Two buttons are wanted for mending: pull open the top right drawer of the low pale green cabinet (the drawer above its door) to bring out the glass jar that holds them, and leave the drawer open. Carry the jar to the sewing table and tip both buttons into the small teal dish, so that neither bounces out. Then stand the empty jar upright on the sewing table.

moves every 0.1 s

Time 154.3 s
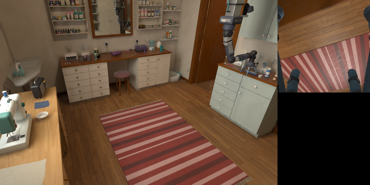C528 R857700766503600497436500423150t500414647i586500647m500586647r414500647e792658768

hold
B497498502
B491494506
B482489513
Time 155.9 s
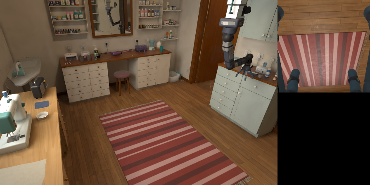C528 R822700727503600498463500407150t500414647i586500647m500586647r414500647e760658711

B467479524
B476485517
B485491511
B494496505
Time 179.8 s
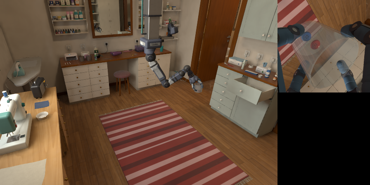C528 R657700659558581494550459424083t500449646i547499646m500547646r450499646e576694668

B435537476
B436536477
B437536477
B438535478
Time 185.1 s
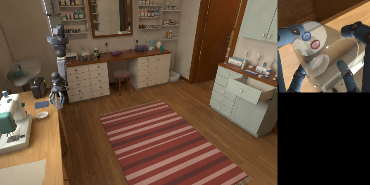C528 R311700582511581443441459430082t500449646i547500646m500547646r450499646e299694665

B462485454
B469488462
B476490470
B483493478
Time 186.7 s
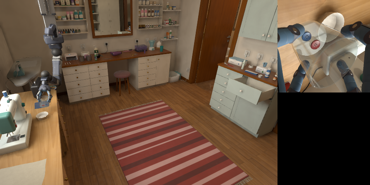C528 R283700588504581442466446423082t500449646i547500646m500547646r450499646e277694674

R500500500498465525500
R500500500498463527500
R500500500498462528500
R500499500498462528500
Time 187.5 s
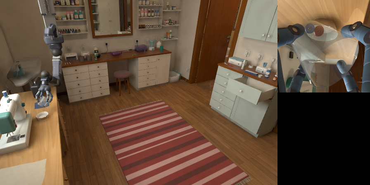C528 R283700588503581442585467460082t500449646i547500646m500547646r450499646e277694674

R500499500498462527500
R500500500498462527500
R500500500498463527500
R500499500498467524500
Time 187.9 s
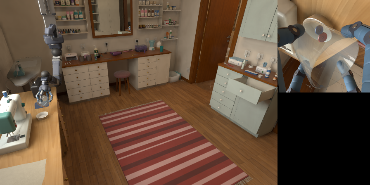C528 R283700588504581442599505513082t500449646i547500646m500547646r450499646e277694674

R500499500499472520500
R500499500499479516500
R500500500499485511500
R500500500499492506500
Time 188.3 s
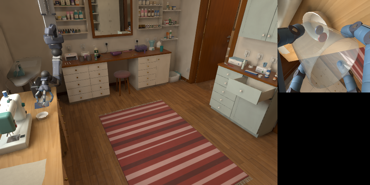C528 R283700588504581441588525540082t500449646i547500646m500547646r450499646e277694674

hold
R500499500500500500500
hold
hold
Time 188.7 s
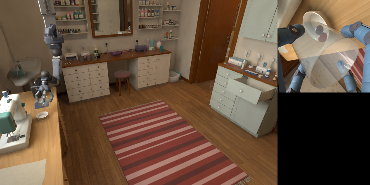C528 R283699588504581441588525540082t500449646i547500646m500547646r450499646e277694674

R500500494499499501500
R500501487498497502500
R501503476496495503500t499516497m503477496
R502504466494494505500
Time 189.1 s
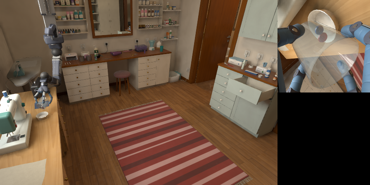C528 R283701581504579439585530544082t500450646i547500646m500548646r450500646e278693672

R503506457492492506500
R503507452490490507500t499516497m502476495
R502508452489490508500
R501509456488491508500
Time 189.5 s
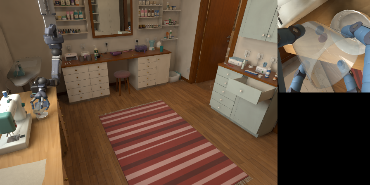C528 R284704560505571429574545550082t500450646i547500646m501548647r450500646e278688666

R501509463486494507500
R502509472484496505500
R501508483484498502500
R500506491485499500500
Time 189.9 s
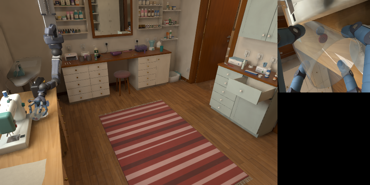C528 R285707549505555416568559543082t500450646i547501646m501548647r450500646e278688666

R500504497487500499500
R500501500490500499500
R500499502492500500500
R500498502493500500500t499515497m501475495
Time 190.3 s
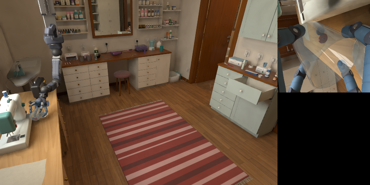C528 R285707549506542410569564534082t500450646i548501646m501548647r450500646e277692671

R500499502494500500500
R500499502495500499500
R500499503495500499500
R500499503495500500500
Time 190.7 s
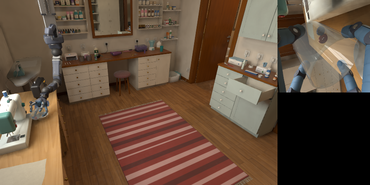C528 R285707550506535407569566529082t500450646i547501646m500548647r450500646e277694674

R500499502494500500500
R500499502494500500500
R499499502495500499500
R499499502495500499500
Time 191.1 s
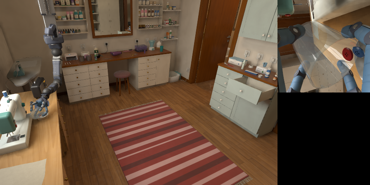C528 R285706551506528404570568524082t500450646i547501646m500548647r450500646e277696677

R500500502495500500500
R500500502496500500500
R500499501497500500500
R500500500498500500500
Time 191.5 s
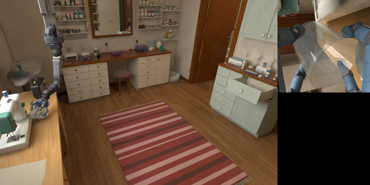C528 R285706552506523403569569520082t500450646i547501646m500548647r450500646e277697679

R500500500
Rt499515497m500475494r526499495
hold
R500500500
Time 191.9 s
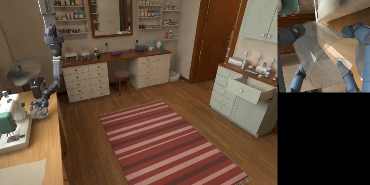C528 R285706552506522403570569520082t500450646i547501646m500548647r450500647e277697679

hold
R500499500502500500500
R500498500505500500500
R500495500509500501500
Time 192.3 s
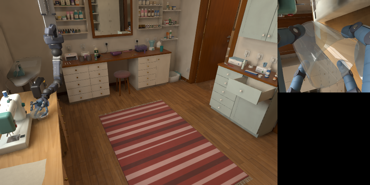C528 R285706552506528404569568524081t500450646i547501646m500548647r450500647e277697679

R500493500513500501500
R500492501516500500500
R500493505516501499500
R499493514515503497500t499515497i475501494r526501494
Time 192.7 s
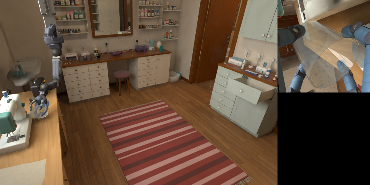C528 R285704554505548412570561537081t500450646i547501646m500548647r450500647e277693673

R499494523514504494500
R498495532513506491500
R497496537513508490500
R497496540512509489500
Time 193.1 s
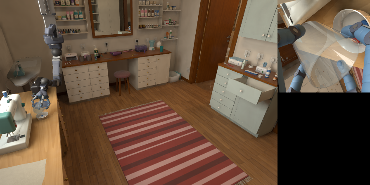C528 R284702568505563423581543540081t500450646i547501646m500548647r450500647e277694675

R498496539512510489500
R497496540512510490500
R498495539512510490500
R497496538512511491500
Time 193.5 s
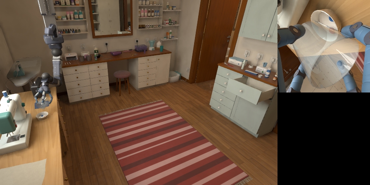C528 R283700586504575434591524533081t500450646i547501646m500548647r450500647e277696678

R498496535511510492500
R498497527508508494500
R499498517505506496500
R500499508503508494500
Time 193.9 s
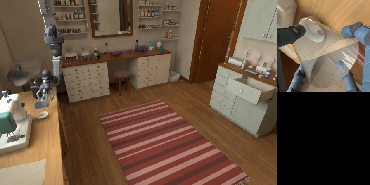C528 R282699596503581441596513524081t500450646i547501646m500548647r450500647e277697679

R500500502502513491500
R500500500502520486500
R500500499501526481500
R500500499501533476500
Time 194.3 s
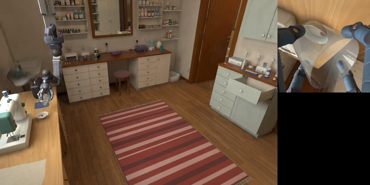C528 R282699596504581441599489491081t500450646i547501646m500548647r450500647e277697679

R500500500502538472500
R500499500502541470500
R500499500502541470500
R500500500502541471500
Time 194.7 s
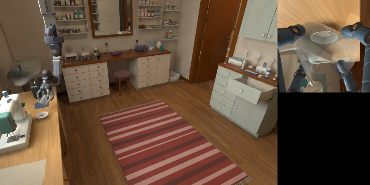C528 R282699596504581442564453439081t500450646i547501646m500548647r450500647e277697679

R500500500502541471500
R500499500502541470500
R500499500502540470500
R500500500501536474500
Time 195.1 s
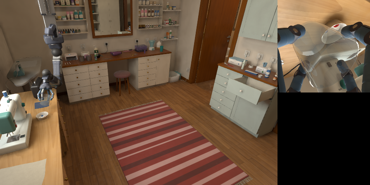C528 R282699596504581442496442419081t500450646i547501646m500548647r450500647e277697679

R500500500501531478500
R500500500501523483500
R500500500501516488500
R500502499501510493500t499515497i475500494m502476494r526502494
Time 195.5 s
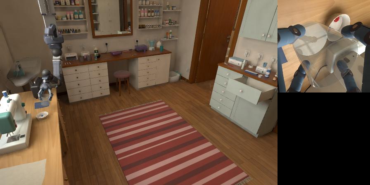C528 R282700596504581442459448425081t500450646i547501646m500548647r450500647e277697679

R500505499501507496500
R500511497502508495500
R500515497503510493500
R500517496503512492500
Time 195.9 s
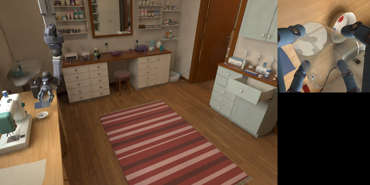C528 R282705595503583444445455430081t500450646i547500646m500547647r450500647e277697680

R500518496503512492500
R500518496502509494500
R500517498501506496500
R500514500
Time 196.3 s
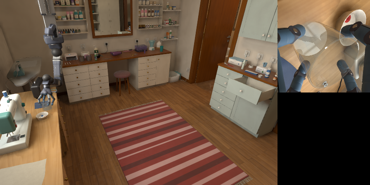C528 R282713594503584446433462436081t500450646i547500646m500547647r450500647e277698682

R500512500
R500509499
R500506500
R500503500
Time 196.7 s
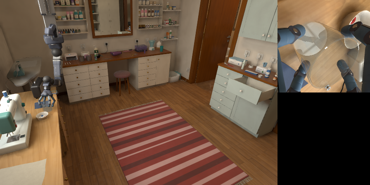C528 R282716594503584446433462436081t500450646i547500646m500548647r450500647e277699684

R500502500
hold
R500502501
Rt499515497i476502494m500475494r526500494
hold
R500502500t499511498i481501496m500481496r520500496
Rt500504499i494500499m500493499r507500499
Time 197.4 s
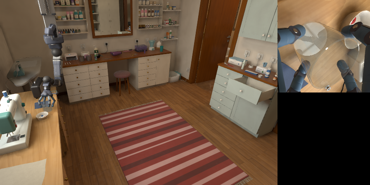C528 R282716593504584446433462436081t500451646i548501646m500548647r450500647e277699684

Rt500499500i500499500m501500500r500501500
Ri501500500r499500500
Rt500499500m501500500
Rt500499500i501500500m500499500r499500500
Rt500497500i502500500m500502500r497500500
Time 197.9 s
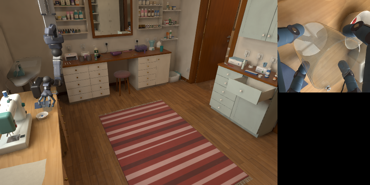C528 R282717593503584446433462436086t500448646i550501646m501551647r448501647e277699684

Rt500493500i508499500m499507500r493499500
Rt500490500i511499500m499512499r490499500
Rt500489501i512499500m499513500r489499500
Rt500492501i510500500r491500500
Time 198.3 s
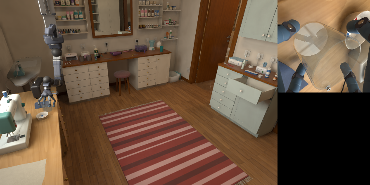C528 R282717594503584446433462436106t500439646i559500647m500560647r440500647e277699684

Rm500505500r495500500
hold
Ri501500500
hold
R500496500
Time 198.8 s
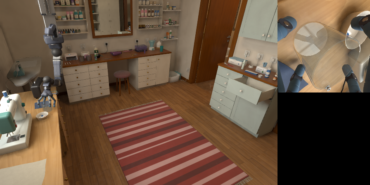C528 R282717594503584446433462436115t500435647i565500647m500565647r435500647e277699684

R500492500
R500486499
R500481500
R500475504498500500500
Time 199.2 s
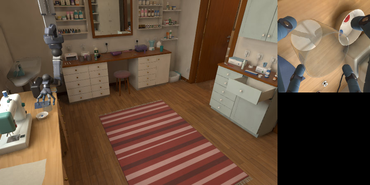C528 R282710594503584445433461436115t500435647i565500647m500565647r435500647e277698682

R499470509496500500500
R498466517493500499500
R498465523490501499500
R498468527489501499500
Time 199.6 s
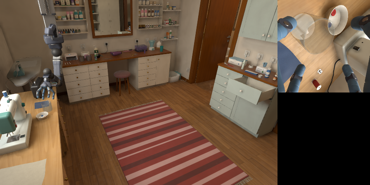C528 R281695601504576436432454442115t500435647i565500647m500565647r435500647e277699683

R499473526489500499500
R499481518492500500500
R499489512495500500500
R500494505
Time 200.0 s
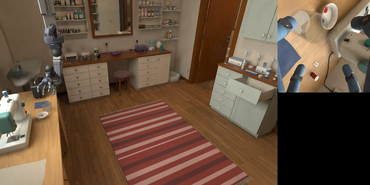C528 R281687608504569428432449447115t500435647i565500647m500565647r435500647e276701689

hold
hold
hold
hold
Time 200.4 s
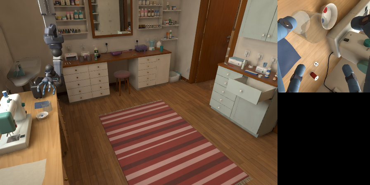C528 R281687608504569428432449447115t500435647i565500647m500565647r435500647e276701689

hold
hold
hold
hold
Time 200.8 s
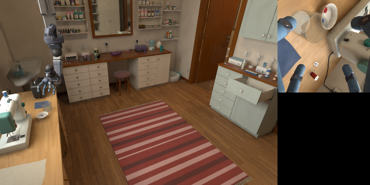C528 R281687608504569428432449447115t500435647i565500647m500565647r435500647e276701689

hold
hold
hold
hold
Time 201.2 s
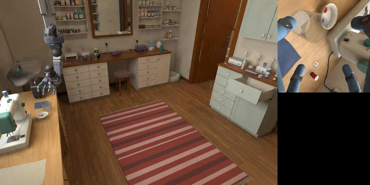C528 R281687608504569428432449447115t500435647i565500647m500565647r435500647e276701689

done
